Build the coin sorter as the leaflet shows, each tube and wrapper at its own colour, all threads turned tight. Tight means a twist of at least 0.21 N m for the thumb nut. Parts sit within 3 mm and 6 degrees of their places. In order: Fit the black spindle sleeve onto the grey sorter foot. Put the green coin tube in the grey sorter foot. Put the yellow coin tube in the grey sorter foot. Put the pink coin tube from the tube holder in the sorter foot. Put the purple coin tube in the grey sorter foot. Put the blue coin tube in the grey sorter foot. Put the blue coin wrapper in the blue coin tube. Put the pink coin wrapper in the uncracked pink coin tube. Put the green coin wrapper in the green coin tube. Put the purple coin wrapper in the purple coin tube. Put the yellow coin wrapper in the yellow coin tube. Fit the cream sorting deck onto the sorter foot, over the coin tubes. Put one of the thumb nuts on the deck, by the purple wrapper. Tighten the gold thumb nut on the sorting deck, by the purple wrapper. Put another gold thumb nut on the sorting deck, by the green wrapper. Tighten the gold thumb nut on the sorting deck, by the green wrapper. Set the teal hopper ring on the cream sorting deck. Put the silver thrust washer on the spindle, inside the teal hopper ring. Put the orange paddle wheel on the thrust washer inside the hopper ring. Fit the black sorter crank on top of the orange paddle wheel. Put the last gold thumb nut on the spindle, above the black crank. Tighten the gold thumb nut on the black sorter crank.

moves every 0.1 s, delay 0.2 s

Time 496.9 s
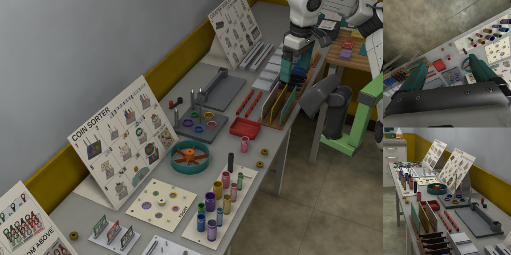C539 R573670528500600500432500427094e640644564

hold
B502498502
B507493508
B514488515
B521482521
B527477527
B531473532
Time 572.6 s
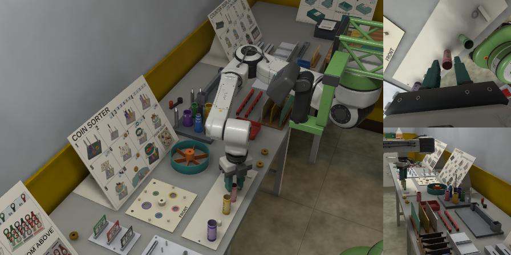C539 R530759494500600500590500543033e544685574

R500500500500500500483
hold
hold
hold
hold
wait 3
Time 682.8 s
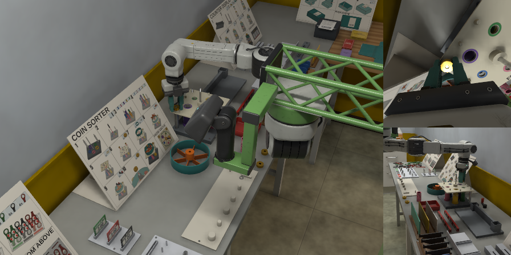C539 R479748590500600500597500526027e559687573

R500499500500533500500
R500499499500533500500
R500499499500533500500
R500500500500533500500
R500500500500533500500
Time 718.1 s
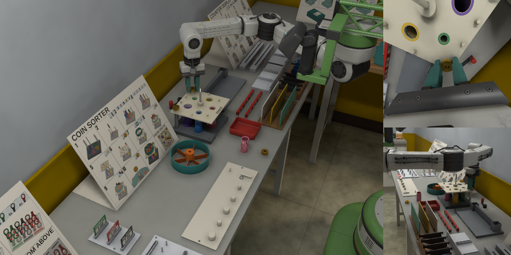C539 R495747623500600500403500476025e572689651

R500500500500556500500
R500500500500556501500
R500500500500555501500
R501500500500555500500
R501500500500556500500
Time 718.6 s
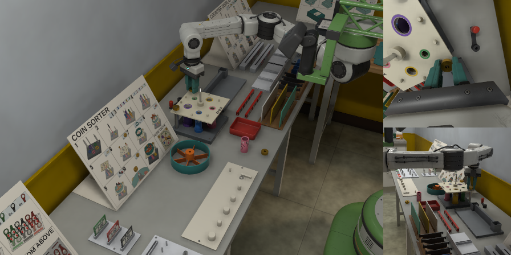C539 R495747623500600500438500579025e572688651

R501500500500556500500
R501500500500556500500e499502500
R501500500500556500500
R501500500500556500500
R500500500500556500500
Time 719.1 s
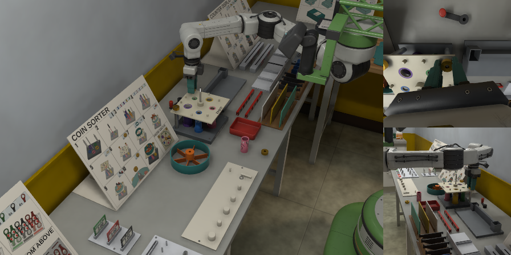C539 R495748623500600500536500593025e572687651

R500500500500556500500
R500500500500556500500
R500500500500556500500
R500500500500556500500
R500500500500556500500
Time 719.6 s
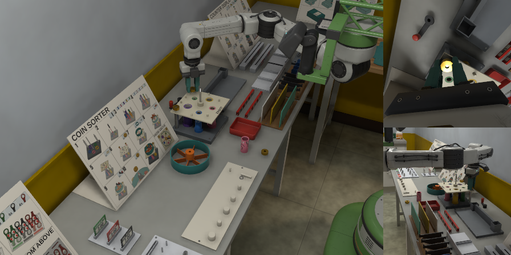C539 R495748623500600500597500526025e572686651

R500500500500554500510
R500500500500546500507
R500500500500535500500
R500500500500519500500
hold
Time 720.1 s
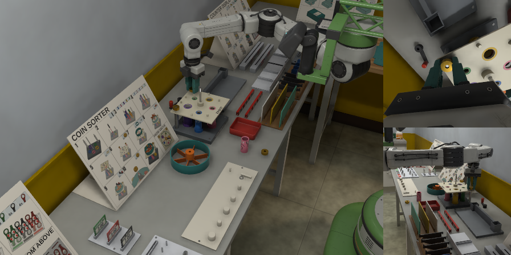C539 R495748623500600500568500427025e572685651

R500499500500501500500
hold
hold
hold
R500500499500487500500
R500500499500472500500
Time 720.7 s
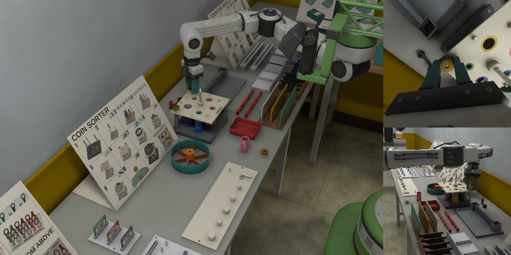C539 R495748623500600500555500416032e572684651

R500499500500458500500
R501499500500449500500
R501500500500446500500
R500500500500445500500
R500500500500444500500
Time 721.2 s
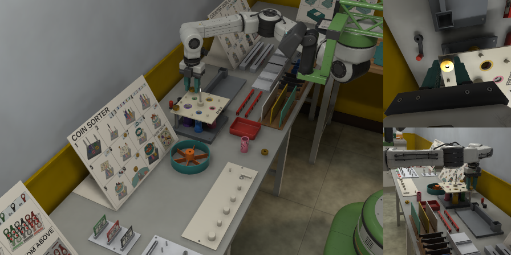C539 R495748623500600500595500469032e572685651

R500500500500444500500
R500500500500444500500
R500499500500444500500
R500499499500444500500
R500500500500444500500
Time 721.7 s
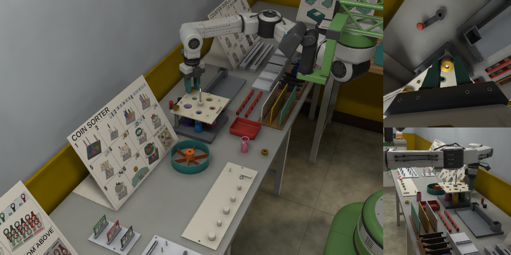C539 R495748623500600500575500566032e572686651

R500500500500444500500
R501499500500444500500
R501499500500444500500
R500500500500445500500
R500500500500445500500e501507501
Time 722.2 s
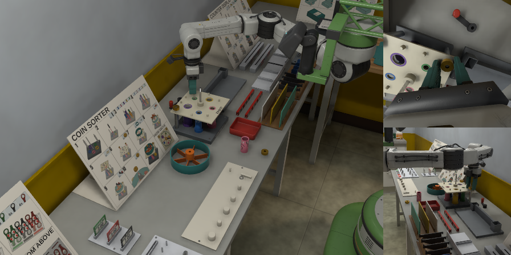C539 R495748623500600500481500598032e572687651

R500499500500444500500
R500500500500444500500
R500499500500444500500
R500500500500444500500
R500500500500444500500
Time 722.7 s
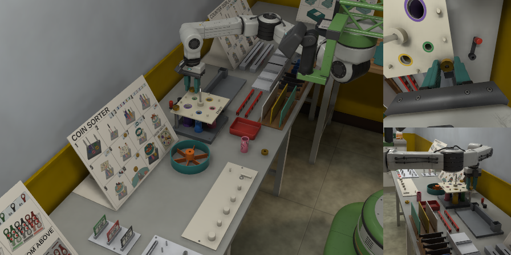C539 R495748623500600500406500534032e572689651

R500500500500444499500
R501499500500446499486
R501499499500455500500
R500499500500468500500
R500500500500493500500
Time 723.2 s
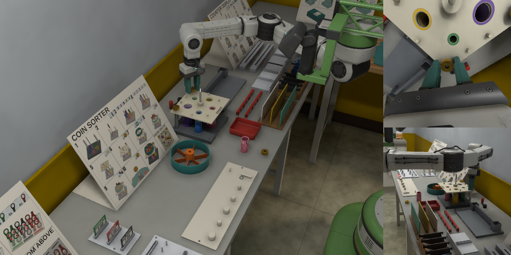C539 R495748623500600500421500438032e572689651

R500500500500519500500
R500500500500540500500
R500500500500551500500
R500500500500555500500
R500500500500556500500
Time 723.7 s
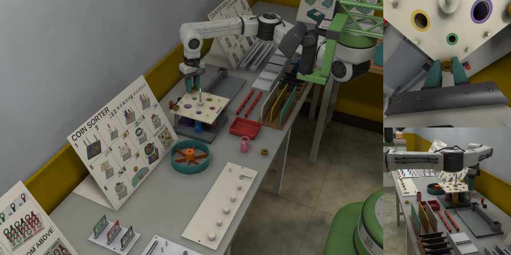C539 R495748623500600500410500457026e572689651

R500500500500556500500
R500500500500556500500
R500500500500556500500
R500500500500556500500
R500500500500556500500e500501500
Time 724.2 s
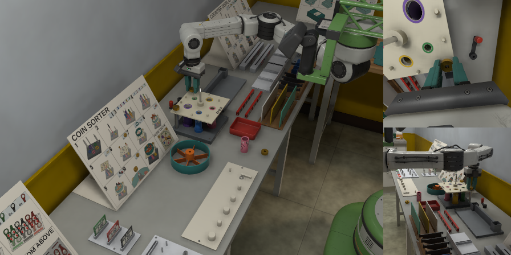C539 R495748623500600500417500556026e572688651

R500500500500556500500
R500500500501556500500
R500500500501556500500
R500500500500556500500
R500500500500555500500
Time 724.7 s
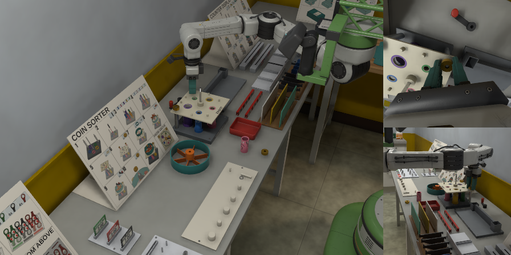C539 R495748623500600500506500600026e572688651

R500500500500555500500
R500500500500556500500e501502501
R500499500500556500500
R500499500500556500500
R500499500500556500500
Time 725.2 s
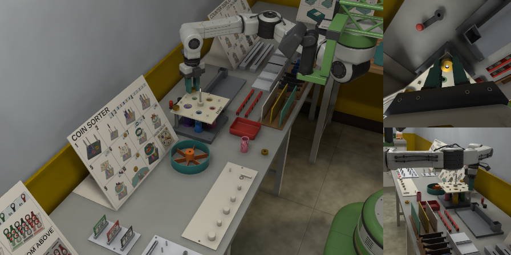C539 R495748623500600500589500546026e572687651

R500499500501556500500
R500499500501556500500
R500499500500554500510
R500499500500546500506
R500499500500535500500
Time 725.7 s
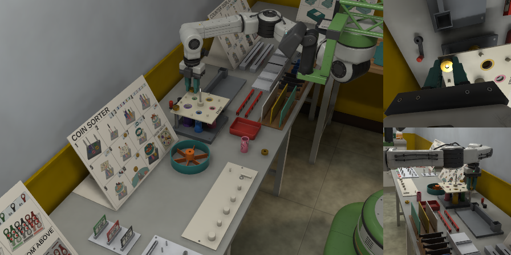C539 R495748623500600500585500447026e572686651

R500499500500520500500
hold
hold
hold
hold
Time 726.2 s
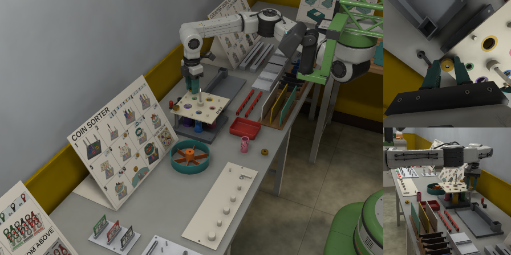C539 R495748623500600500555500416032e572685651

hold
R500500500500487500500
R500500500500472500500
R500500500500459500500
R501499499500449500500
R501499499500445500500
R500500500500444500500
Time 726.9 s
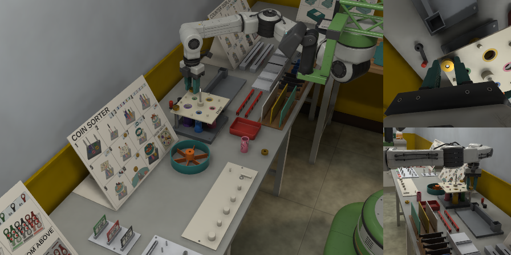C539 R494748623500600500575500434032e572685651

R500500501500444500500
R500500500500444500500
R500499500500445500500
R500499500500445500500
R500499500500444500500
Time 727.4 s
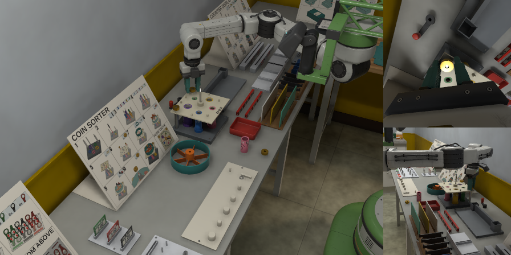C539 R495748623500600500592500540032e572686651

R500500500500444500500
R500500500500444500500
R501500500500444500500
R501500500500444500500
R500499500500444500500
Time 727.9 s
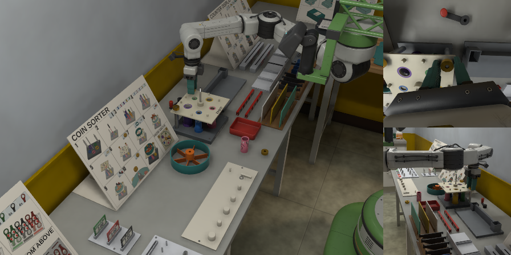C539 R495748623500600500512500599032e572687651

R500499500500444500500
R500500499500445500500
R500500499500445500500
R500500500500444500500
R500499500500444500500e500504500
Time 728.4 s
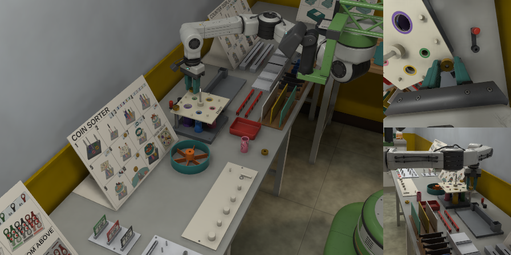C539 R495748623500600500421500561032e572688651

R500499500500444500500
R500500500500444500500
R500499500500446500486
R501500500500454499500
R501500500500467500500
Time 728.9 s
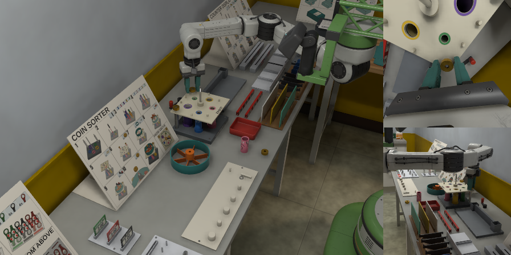C539 R495748623500600500407500463032e572689651

R500500500500494500500
R500499500500521500500
R500499500501542500500
R500499500501554500500
R500499500500558500500
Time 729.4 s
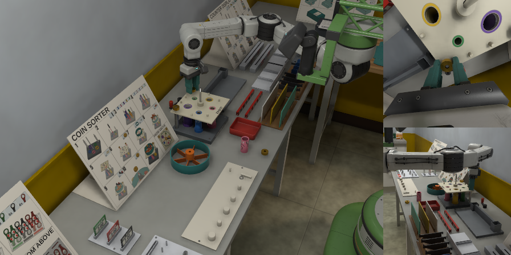C539 R495748623500600499424500435027e572689651

R500499500500558500500
R500499500500558500500
R500499500500559500500e500500500
R500499500500559500500
R500499500500559500500
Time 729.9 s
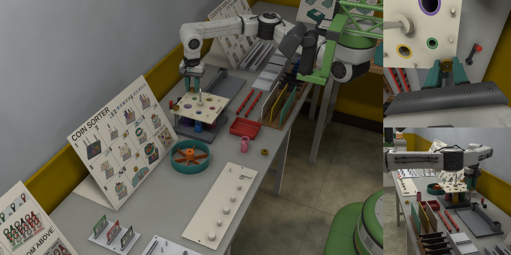C539 R495748623500600500405500533027e572688651

R500499500500559500500
R500499500500558500500
R500499500500558500500
R500499500500557500500e499502500
R500498500500548500500
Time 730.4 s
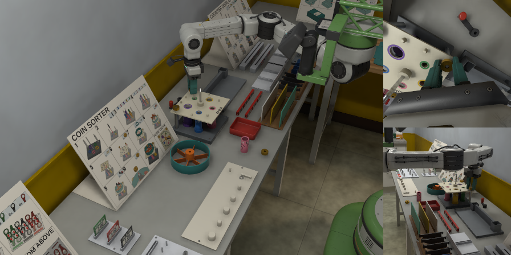C539 R495748623500600500485500599027e572688651

R500498500500539500500
R500498500500534500500
R500498500500533500500
R500498500500533500500
R500498500500533500500
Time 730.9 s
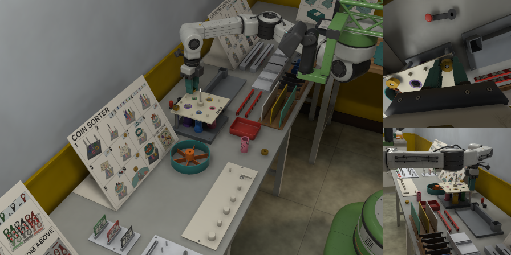C539 R495748623500600500564500577027e572688651

R500498500501533500500
R500498500501534500500
R500498500500534500500
R500499499500533500500
R500499499500533500490
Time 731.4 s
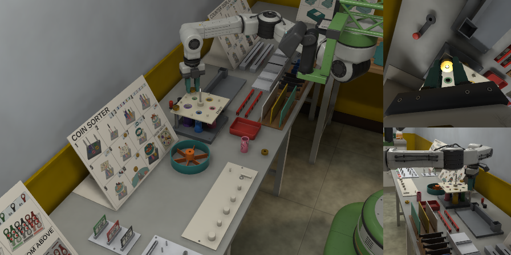C539 R495748623500600500597500525027e572687651

R500499499500531500500
R500499500500521500500
R500499500
hold
hold
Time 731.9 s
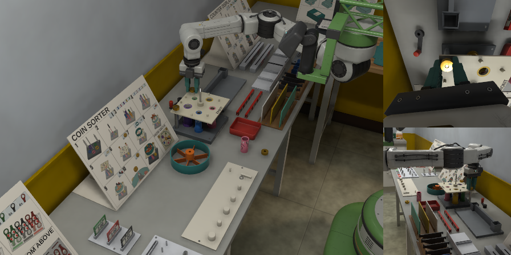C539 R495748623500600500596500474027e572686651

hold
hold
R500499500500501501511
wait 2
R500499500500501500500
hold
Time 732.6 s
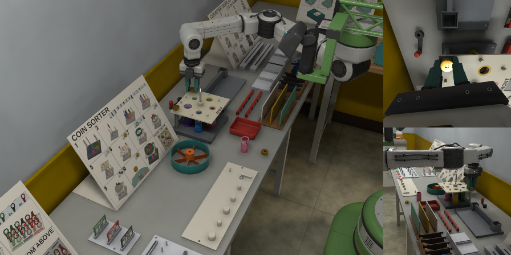C539 R495748623500600500596500472030e572686651

hold
R500495499
R500487497500499500500
R497482486
R492484469500499500497
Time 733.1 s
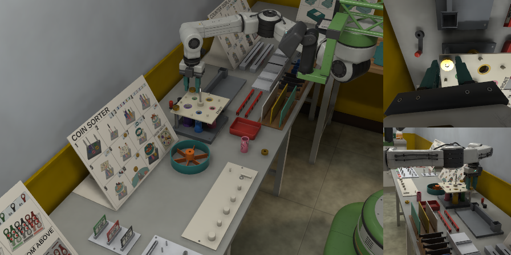C539 R494746622500600500596500471037e572686651

R488489455500499500495
R487493449500498500500
R487496447
R487498446500499500500
R486499445500498500495
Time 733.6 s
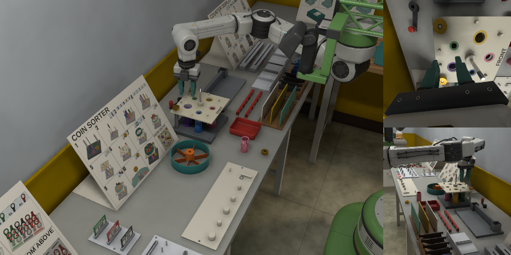C539 R489740602500600500597500474032e564682642

R486500446
R486502446500498501497
R486505447
R487510449500499500500
R488516453499499500500
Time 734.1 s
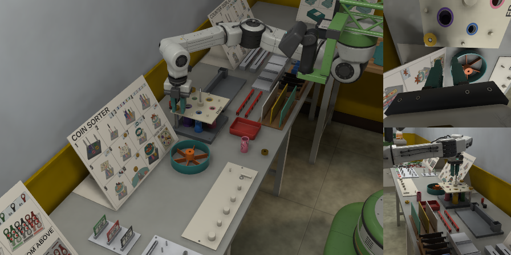C539 R481740573500600501597500477024e551682621

R490524459499498501497
R492532467
R494534477
R497528488
R499518496
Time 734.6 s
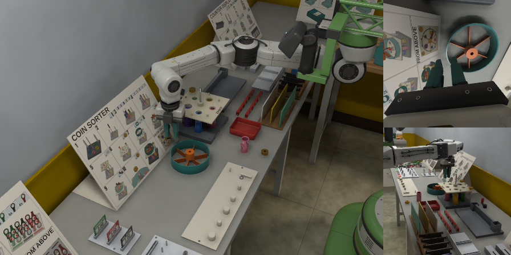C539 R476753551500600500598500479021e543689600

hold
R500501500
hold
hold
R500505501
R500512501
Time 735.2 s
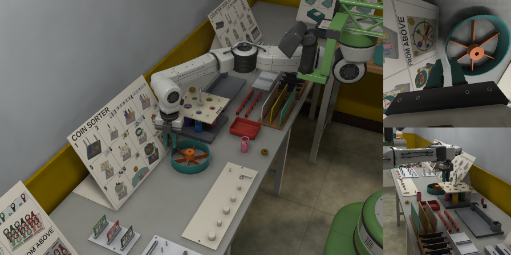C539 R475760549500600500598500479021e543694597

R500519501
R500521500
R500519500
R500514500
R500507500
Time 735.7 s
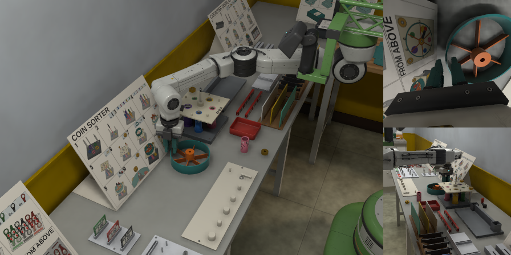C539 R475768550500600500598500479021e543698596

hold
hold
R500499500501500500479
hold
R500500500
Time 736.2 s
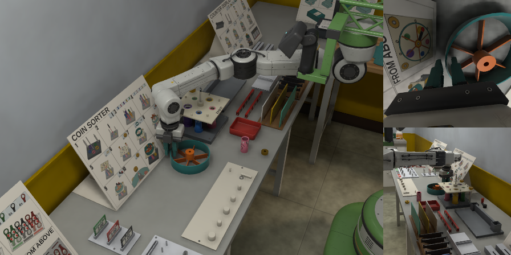C539 R475771550500600500598500479021e543700596

hold
hold
hold
hold
hold
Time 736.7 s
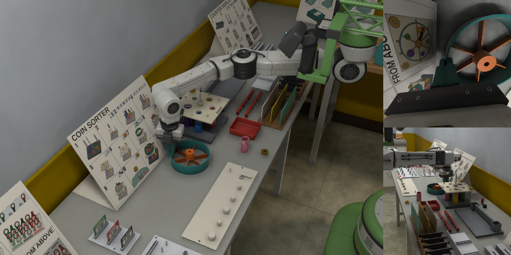C539 R475771550500600501598500479004e543700595

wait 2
R500491500
R500481500
R501467501
R501457502
R501452505
R502453508
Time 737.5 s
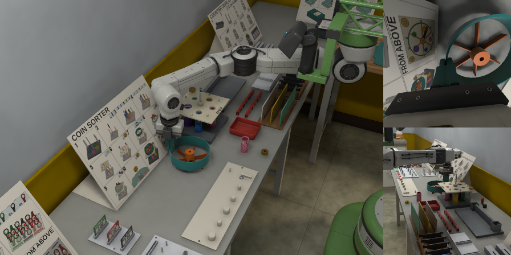C539 R475763550499600501598501479003e543696597

R503454512
R503455515
R504457520
R505460526
R507463533
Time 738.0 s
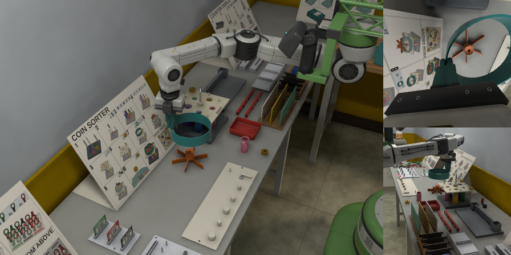C539 R476738555499600501598501479003e544682602

R508467539
R508474544
R509479547
R510487549e516497533
R510496549
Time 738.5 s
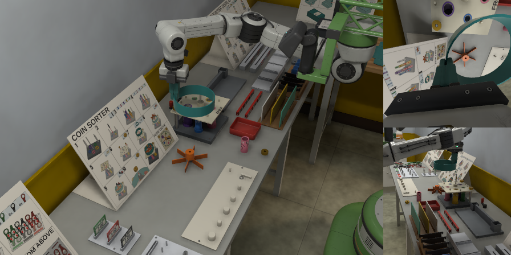C539 R480720573499600500598501479003e550672615

R508510544
R507522537
R505534526
R503539517
R502534508
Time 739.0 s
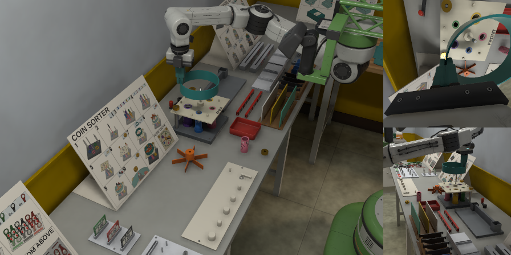C539 R484721597499600500598501479003e559673632

R501523503
R500511500
hold
hold
R501499500
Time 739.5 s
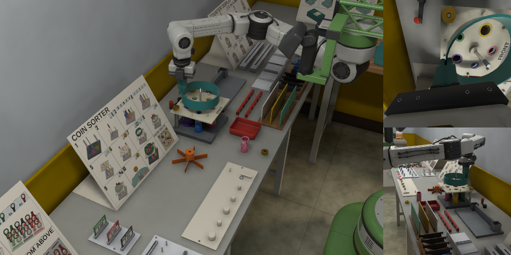C539 R485737602500600500598501479003e560681637

hold
R500500500
R500504500500500499500
R500508501
R500510501
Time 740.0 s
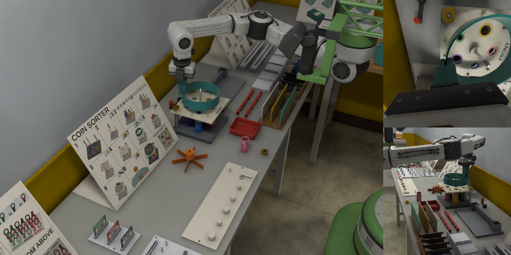C539 R485737602500600500598501479003e560681637

R501510500
R501511500
R500509500
R500505500
hold
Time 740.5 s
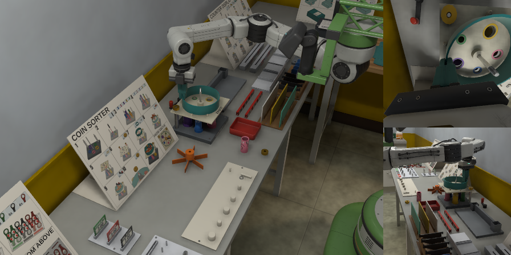C539 R485743602500600501598500479003e560684637

hold
R500500500500500500515
hold
hold
hold
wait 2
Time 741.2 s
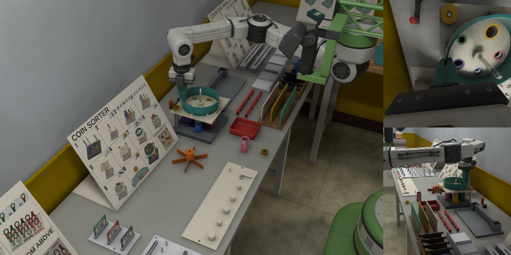C539 R485743602500600500598500479009e560684637

R501498500
R501490500
R501480499500499500500
R505472493500493500500
R509471486500487500500
